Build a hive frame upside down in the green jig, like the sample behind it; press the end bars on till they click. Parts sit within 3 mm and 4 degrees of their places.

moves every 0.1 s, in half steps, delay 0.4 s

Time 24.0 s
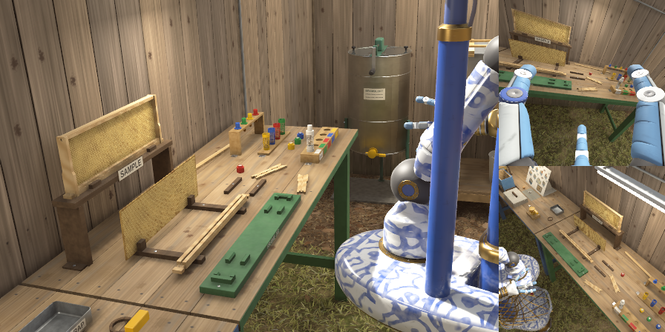C521 R608613620413511548549527583142t500418647i571541647m429541647e629554538

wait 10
R500494500
R500482500e500482500
R500466500e502466501
R500454500e498456499
R500448500e492454499
R500452500e496456501
R500458500e500458500
R500460500e502460501
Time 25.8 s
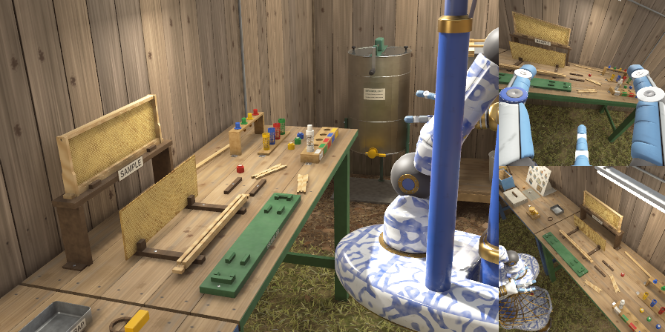C521 R608606620413511548549527583142t500418647i571541647m429541647e628547538

R498466499e506462500
R500478500e513472498
hold
hold
hold
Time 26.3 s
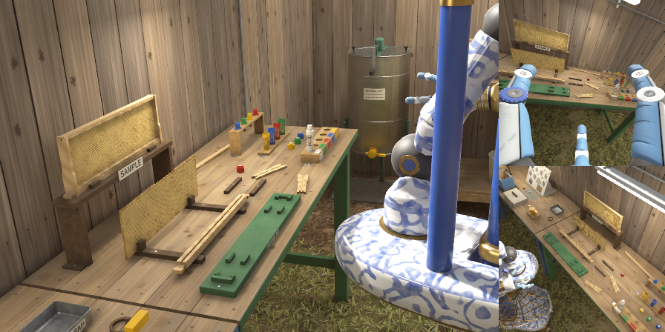C521 R608594620413511548549527583142t500418647i571541647m429541647e628536538

hold
hold
R492502506501498496500t500505500i496498500m504498500
R480506510501494492500t500510500i491495500m509495500
R465510516500490485500t500512500i490494500m510494500
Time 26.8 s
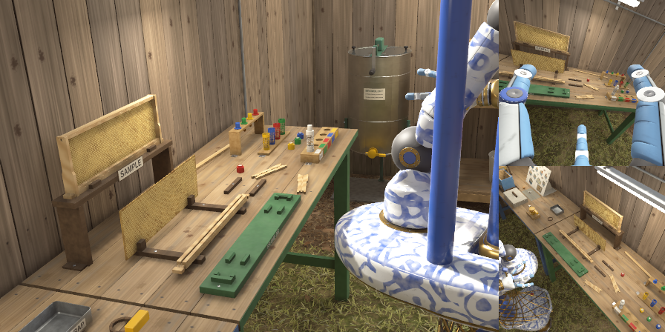C521 R608593620413511548549527583142t500418647i571541647m429541647e629534538

R455516523501488477500t500510500i491495500m509495500
R442520530503484472500t500507500i491495500m509495500
R433524533504482470500t500505500i491495500m509495500e459476543
R427526531504480468500t500505500i491495500m509495500e452474545
R425526530504480468500t500506500i491495500m509495500
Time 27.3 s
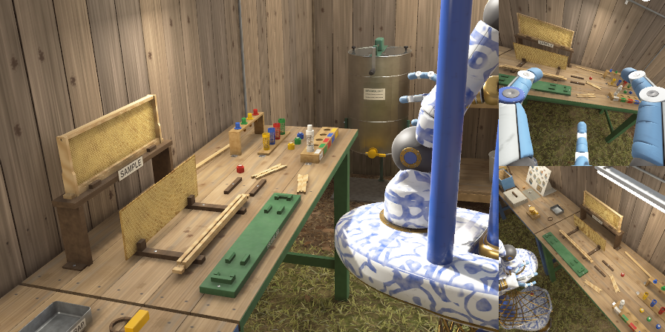C521 R602595622411518543546522586126t500429647i561535647m439535647e628533540

R426526529504482468500t500507500i491494500m509494500
R424526526506482468500t500508500i491494500m509494500
R421528525507480466500t500508500i490494499m510494499
R419530522507480466500t500508500i490494495m510494495
R419530518508480469500t500508500i490494491m511494491e453492523
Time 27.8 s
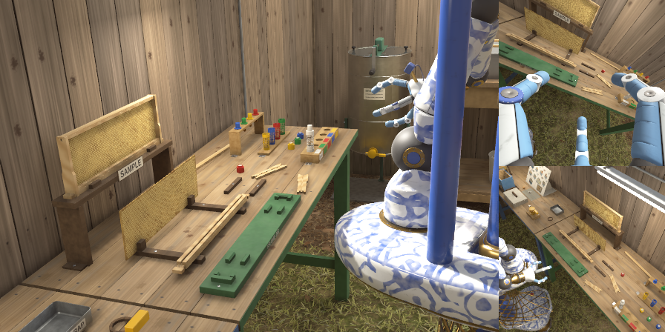C521 R582604631415545527533506594097t500440647i547527647m453527647e615526553

R417530515510480470500t500508499i489494487m511494487e452494518
R417530511510480470500t500510495i496498494m504498494e436494517
R413532508509480471500t500512491i496498494m503498494e427496516
R413530501511478472500t500512488m502499497e434500510
R413528497513478473500t500511492i496498497m504498497
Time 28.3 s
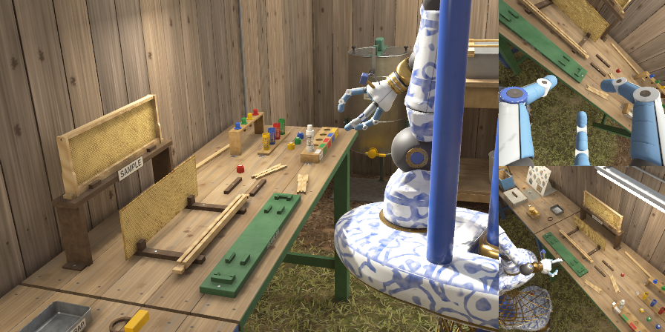C521 R562612635427566516515493599068t500451647i533519641m467519641e602524559

R414532493513478473500t500513498i487493493m513493493
R411530488512476475500t500498501i500500499m500500499
R412528486512474476500t500498498i502501501m497501501
R411530482512474476500
R413532478514474477500t500500497
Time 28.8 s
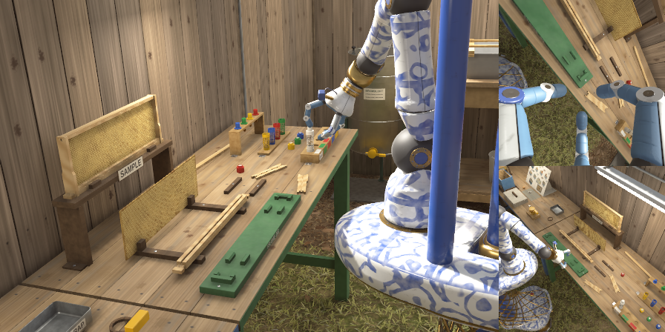C521 R537622635447584509488482598042t500470635i525514632m475514632e579524563

R414532474513472479500
R416532473511470478500m500501500
R414534472509470478500e419538476
R415534470509470480500e420542474
R418536467509470480500
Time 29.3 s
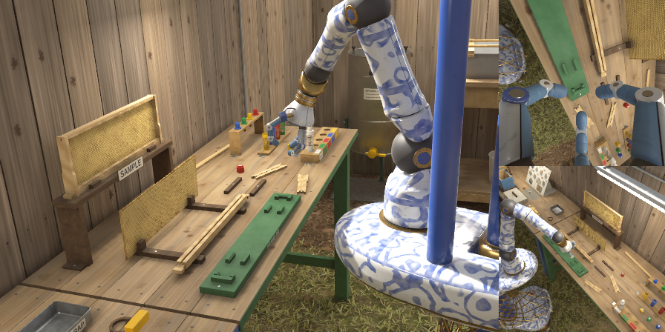C521 R514631630465593508460477589046t500468633i526515633m473515633e558529560

R420538468509468480500
R420540468508468482500
R421540466508470482500
R424542463509470480500
R426544463509468480500e443566475
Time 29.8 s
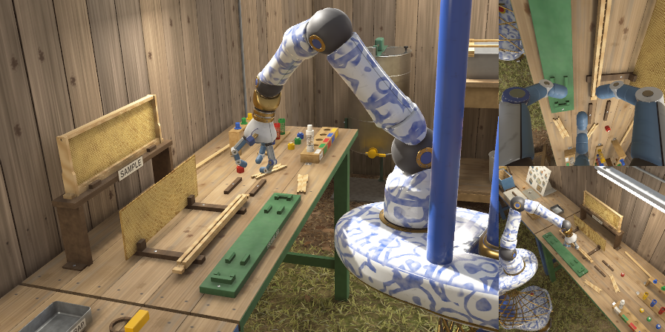C521 R494640623482598508434481573046t500468633i527515633m473516633e540538555

R428544464506468481500e446568478
R435546466506472483500
R448546473506478487500
R464542482505484491500
R478538489502490494500
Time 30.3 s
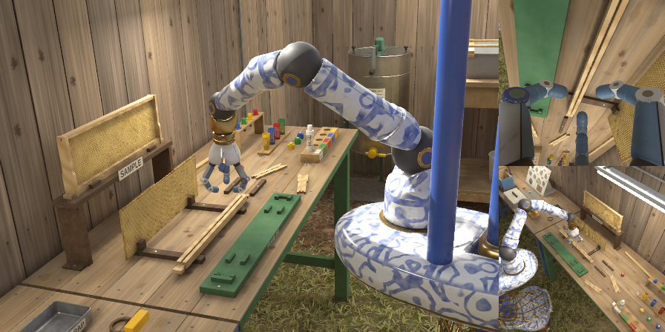C521 R472653613500599513412494547046t500468633i527515633m473516633e521558548

R489528494
R496518499
R500506500
hold
hold
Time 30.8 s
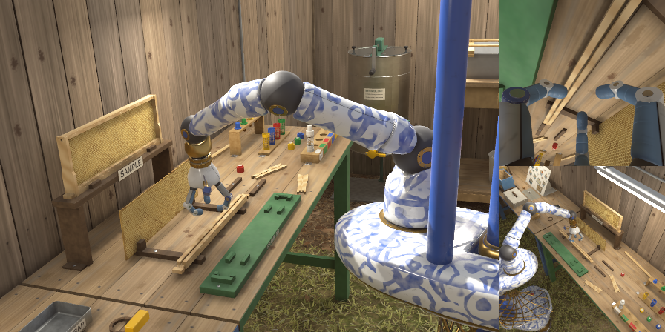C521 R463664609507598516406501535046t500468633i527515633m473516633e514569547

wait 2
R502504501
R504512501
R508522501
R512530502
R510534501
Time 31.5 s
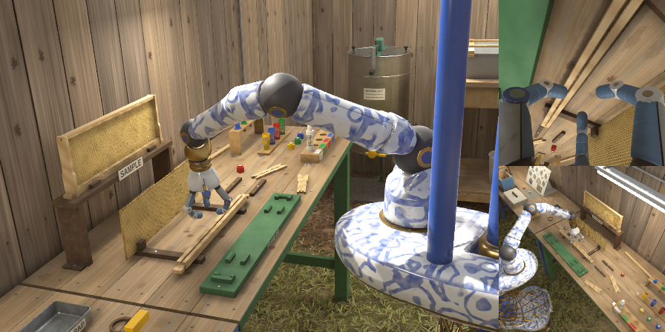C521 R463665609506599516406500535046t500468633i527515633m473516633e513569547

R506532500500502500500
R504528501
R504522501
R502516501
R500510500
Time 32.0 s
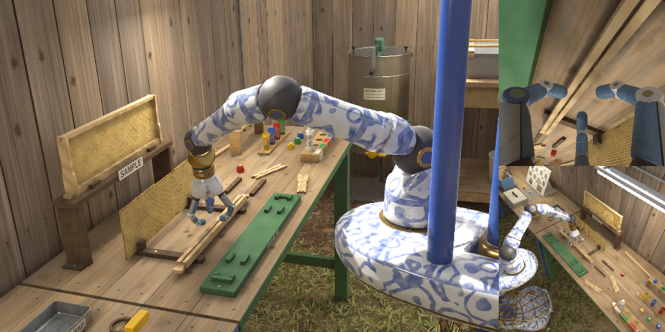C521 R465672609506599516406500535046t500468633i527515633m473516633e512572548

R500504500
hold
R500500500
hold
hold
